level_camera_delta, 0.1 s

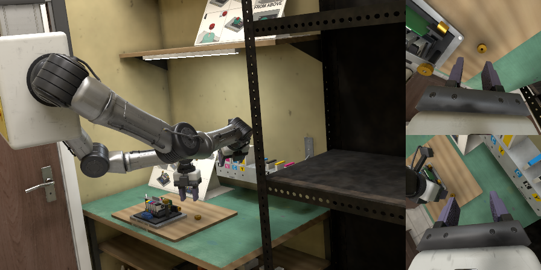R 57 432 1671, -19 71 68, 96 0 28, 62. L -111 572 1700, 0 100 0, 96 0 -28, 39. Base. Camera 678, -2 20 98, 99 10 0

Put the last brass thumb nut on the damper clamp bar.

R500500500 L516525500500455500500 B500500500
